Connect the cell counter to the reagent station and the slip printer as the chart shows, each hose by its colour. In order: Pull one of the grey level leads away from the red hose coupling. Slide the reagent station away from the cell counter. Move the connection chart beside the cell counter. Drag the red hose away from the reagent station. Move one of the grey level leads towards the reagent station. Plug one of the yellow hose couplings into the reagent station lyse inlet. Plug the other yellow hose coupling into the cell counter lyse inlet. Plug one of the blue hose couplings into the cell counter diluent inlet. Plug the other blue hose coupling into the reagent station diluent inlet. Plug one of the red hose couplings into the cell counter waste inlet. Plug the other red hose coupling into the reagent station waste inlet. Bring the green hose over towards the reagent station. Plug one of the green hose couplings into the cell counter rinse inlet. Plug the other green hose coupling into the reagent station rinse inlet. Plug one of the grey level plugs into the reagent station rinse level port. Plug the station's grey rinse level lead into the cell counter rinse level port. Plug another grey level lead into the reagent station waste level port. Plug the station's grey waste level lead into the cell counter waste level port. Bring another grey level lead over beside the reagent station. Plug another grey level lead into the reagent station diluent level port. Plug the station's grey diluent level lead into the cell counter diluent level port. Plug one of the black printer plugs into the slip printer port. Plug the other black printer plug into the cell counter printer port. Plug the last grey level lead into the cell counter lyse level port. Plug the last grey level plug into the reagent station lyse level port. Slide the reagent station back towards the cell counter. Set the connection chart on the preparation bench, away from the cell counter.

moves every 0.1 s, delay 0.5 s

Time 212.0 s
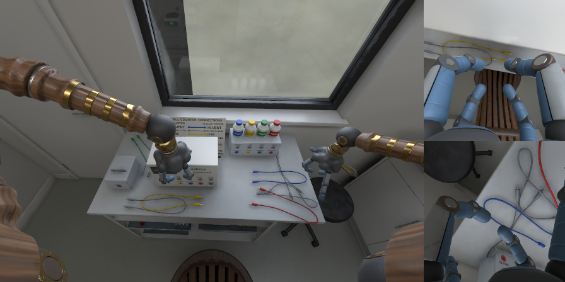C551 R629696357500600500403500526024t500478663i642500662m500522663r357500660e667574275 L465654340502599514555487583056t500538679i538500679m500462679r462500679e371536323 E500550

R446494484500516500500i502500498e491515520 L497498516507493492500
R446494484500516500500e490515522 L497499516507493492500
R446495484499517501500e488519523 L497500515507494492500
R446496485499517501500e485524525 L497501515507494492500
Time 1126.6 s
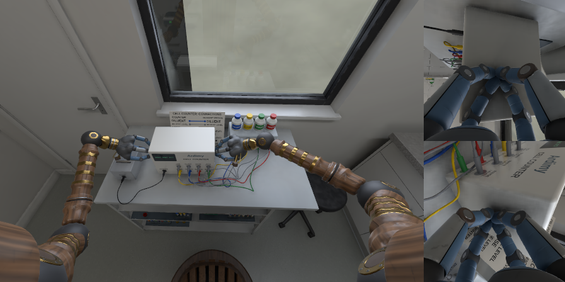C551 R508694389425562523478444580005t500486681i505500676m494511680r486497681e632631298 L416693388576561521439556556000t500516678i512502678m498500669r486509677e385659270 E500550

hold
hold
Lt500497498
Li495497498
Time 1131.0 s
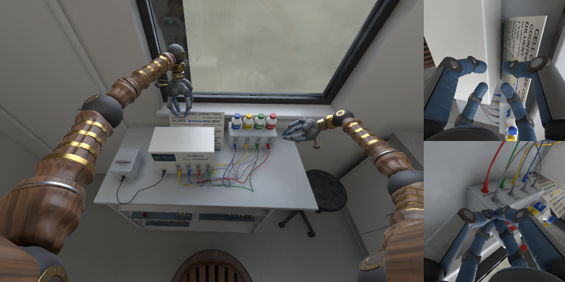C551 R609690416434572523447434553003t500489679i514500681m501511680r487500680e643615298 L460654429499598479431515570044t500532679i532500679m500468679r468500679e418587347 E500550

R498498498
L498500497
hold
hold
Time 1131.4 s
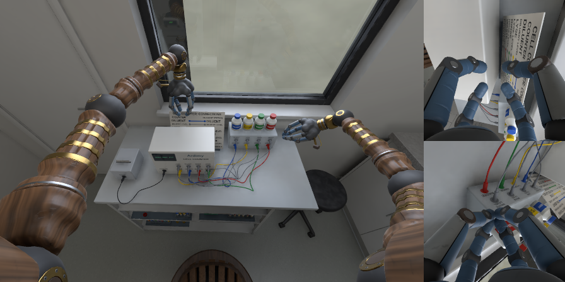C551 R610690416434572523446434553003t500489679i514500681m501511680r487500680e644615298 L460654429499598479431514571044t500532679i532500679m500468679r468500679e418587347 E500550

L499499498
hold
hold
B501499500
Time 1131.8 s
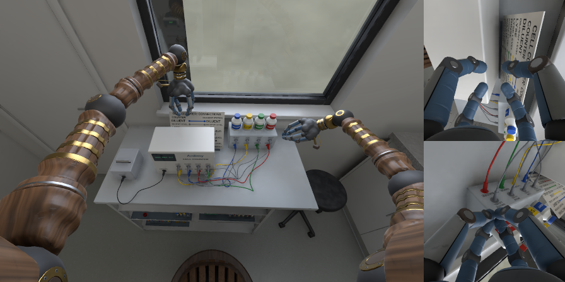C551 R609690416434572523446434553003t500489679i514500681m501511680r487500680e644615298 L460655429499598480431514571044t500532679i532500679m500468679r468500679e417587347 E500550

B502498500
B503497500
B504496500
B505496500
B505495500
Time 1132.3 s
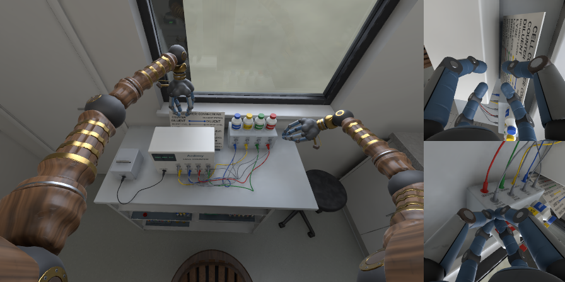C551 R609690416434572523446434553003t500489679i514500681m501511680r487500680e644615298 L460655429499598480431514571044t500532679i532500679m500468679r468500679e418587347 E500550

B506494500
B507493500
B507493500
B507493500
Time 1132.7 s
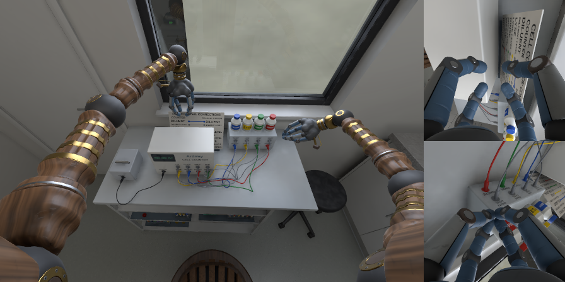C551 R610690416434572523446434553003t500489679i514500681m501511680r487500680e644615299 L460655429499598480431514571044t500532679i532500679m500468679r468500679e418587347 E500550

B507493500
B508493500
B508493500
B507494500
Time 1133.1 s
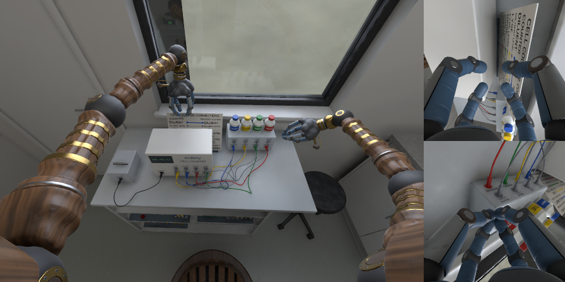C551 R610690416434572523446434553003t500489679i514500681m501511680r487500680e644615299 L460655429499598480431514571044t500532679i532500679m500468679r468500679e418587347 E500550

B506494500
B506494500
B505495500
B505496500
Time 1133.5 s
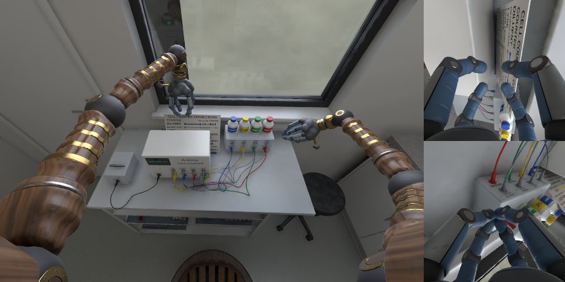C551 R609690416434572523446434553003t500489679i514500681m501511680r487500680e644615299 L460655429499598480431514571044t500532679i532500679m500468679r468500679e418587348 E500550

B504496500
R498499499 B503497500
hold
hold
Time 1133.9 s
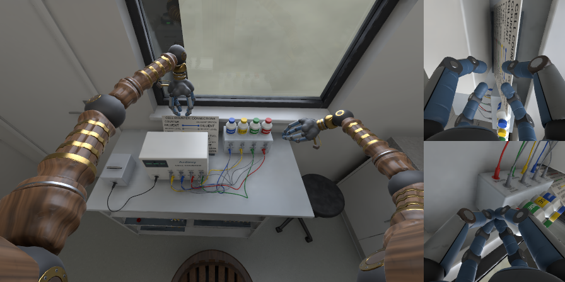C551 R609690416434572523446434553003t500489679i514500681m501511680r487500680e644615298 L460655429499598480431514571044t500532679i532500679m500468679r468500679e418587347 E500550

B501499500
hold
B502498500
hold
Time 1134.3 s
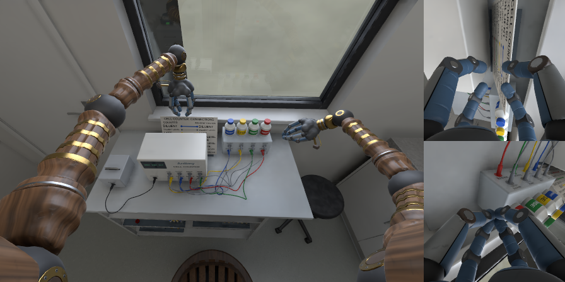C551 R609690416434572523446434553003t500489679i514500681m501511680r487500680e643615298 L460655429499598479431514571044t500532679i532500679m500468679r468500679e417587347 E500550

B503497500
B503497500
B504496500
B504497500
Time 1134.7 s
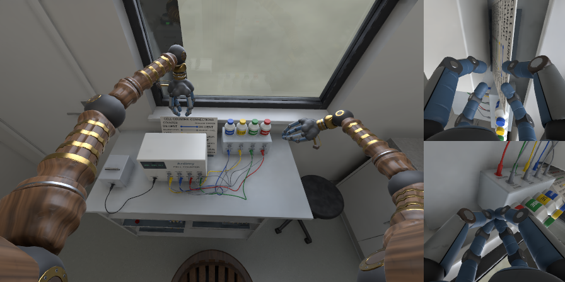C551 R610690416434572523446434553003t500489679i514500681m501511680r487500680e644615298 L460655429499598480431514571044t500532679i532500679m500468679r468500679e418587347 E500550

B504497500
B503497500
B502497500
B502498500
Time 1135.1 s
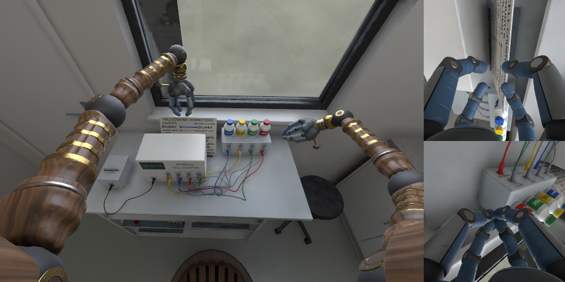C551 R609690416434572523446434553003t500489679i514500681m501511680r487500680e644615298 L460655429499598479431514571044t500532679i532500679m500468679r468500679e418587347 E500550

B502498500
hold
hold
hold
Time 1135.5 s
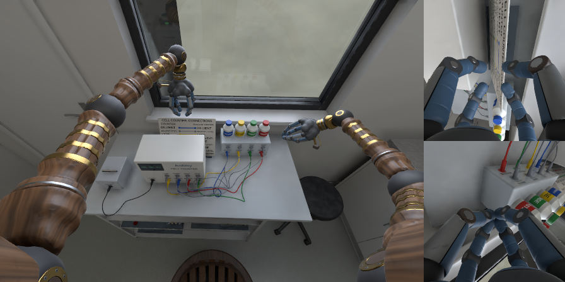C551 R609690416434572523446434553003t500489679i514500681m501511680r487500680e644615298 L460655429499598479431514571044t500532679i532500679m500468679r468500679e418587347 E500550

hold
hold
hold
hold
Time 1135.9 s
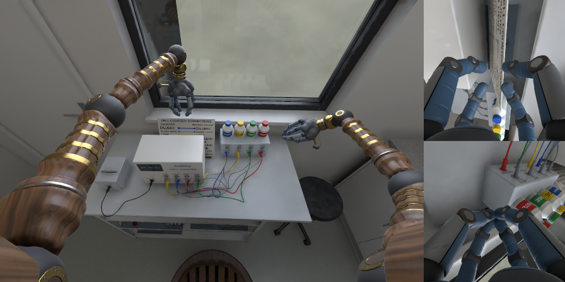C551 R609690416434572523446434553003t500489679i514500681m501511680r487500680e644615298 L460655429499598479431514571044t500532679i532500679m500468679r468500679e417587347 E500550

hold
hold
hold
hold
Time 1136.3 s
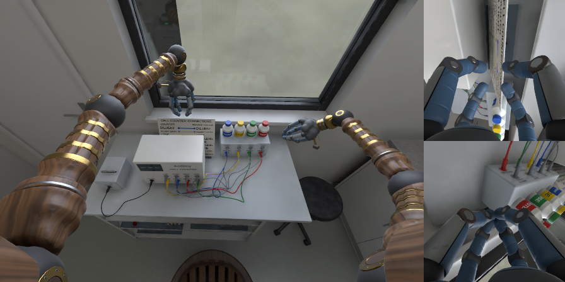C551 R609690416434572523446434553003t500489679i514500681m501511680r487500680e644615298 L460655429499598479431514571044t500532679i532500679m500468679r468500679e418587347 E500550

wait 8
Rt500487499i512500501m499512501r488500501
Rt500484499
Rt500484499m499512501r488500501
Rt500479500i512500500m500512500r488500500
Rt500481501i512500499m500512500r488500500
Ri512500499m500512499r488500499
Ri511500499m500511499r489500499
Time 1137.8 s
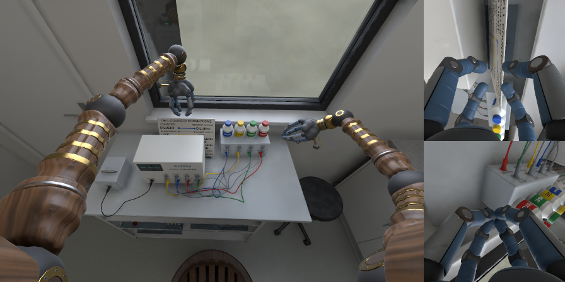C551 R609690416434572523446434553018t500480679i520500681m500518680r481500680e644615298 L460655429499598480431514571044t500532679i532500679m500468679r468500679e418587347 E500550

Rt500498500i512500499m500513499r488500499
Rm500511500
hold
hold
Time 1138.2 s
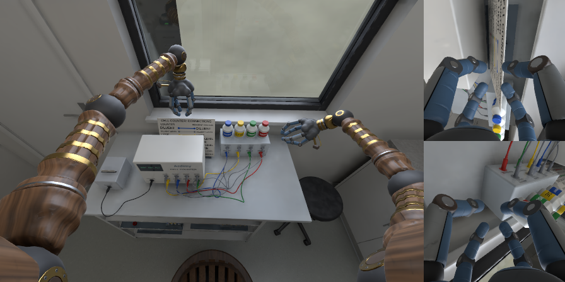C551 R609690416434572523446434553054t500457679i533500680m500531680r468500680e644615298 L460655429499598480431514571044t500532679i532500679m500468679r468500679e418587347 E500550

hold
hold
R498498498
hold
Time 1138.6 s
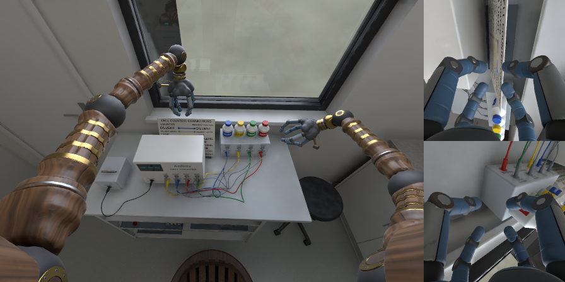C551 R609690416434572523446434553068t500455679i544500679m500544679r456500679e644615298 L460655429499598480431514571044t500532679i532500679m500468679r468500679e418587347 E500550

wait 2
R497509502 L499507503
R495519506 L500515507
R494526509 L500522507500499500500
R494529510 L500525504
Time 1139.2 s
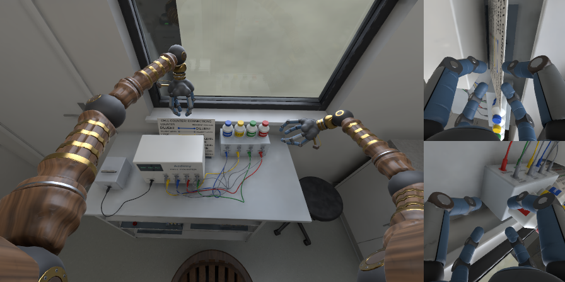C551 R609690416434572523446434553070t500455679i545500679m500545679r456500679e644615298 L460655429499598480431514571044t500532679i532500679m500468679r468500679e418587347 E500550

R493529509 L499526497
R491528507 L498524492
R489528505501501499500 L497521490
R488527503 L498516491
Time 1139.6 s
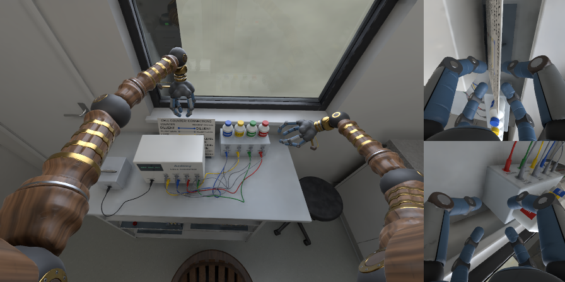C551 R608698419434572523447434553070t500455679i545500679m500545679r456500679e638618303 L461661432500598479430515570044t500532679i532500679m500468679r468500679e424588348 E500550

R489524500 L499508494
R489519499
R493509499
R497502498
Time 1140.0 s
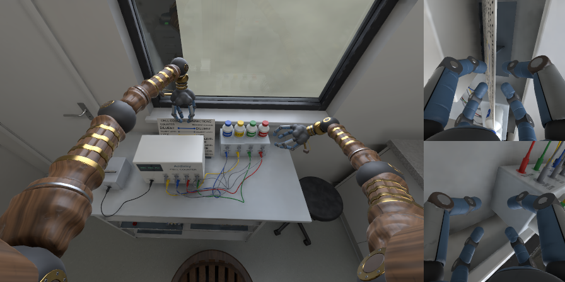C551 R605711423434571523447434553070t500455679i545500679m500545679r456500679e627622311 L460672430499598479430514570044t500532679i532500679m500468679r468500679e423594346 E500550

R499498497
hold
hold
hold
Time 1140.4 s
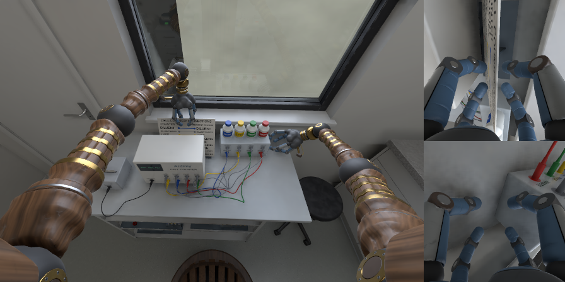C551 R601720424434572523447434553070t500455679i545500679m500545679r456500679e620625315 L461674429499598479430514570044t500532679i532500679m500468679r468500679e423596346 E500550

hold
R498497497
R498496496
L498499497
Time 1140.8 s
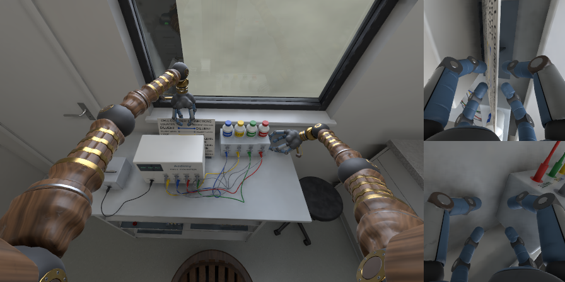C551 R601720424435572524447434553070t500455679i545500679m500545679r456500679e620625315 L461674430499598479430514570044t500532679i532500679m500468679r468500679e423596346 E500550

R498497497
hold
L499499498
Lt500496500i496500500m500504500r504500500
hold
Lt500496500i496500500m500504500r505500500
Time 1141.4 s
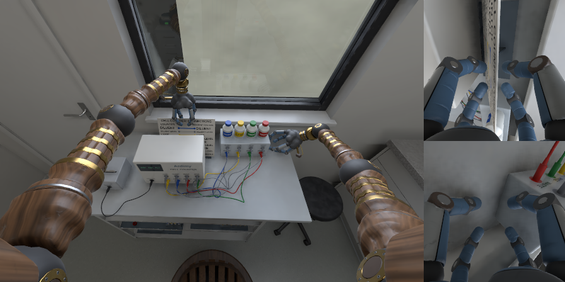C551 R601720424435572524447434553070t500455679i545500679m500545679r456500679e621625314 L460674429499598479430514570044t500532679i532500679m500468679r468500679e422596346 E500550

Lt500496500i495500500m500505500r505500500
Lt500496500r505500500
Lt500496500i495500500m500505500r505500500
Lt500496500i495500500m500505500r505500500
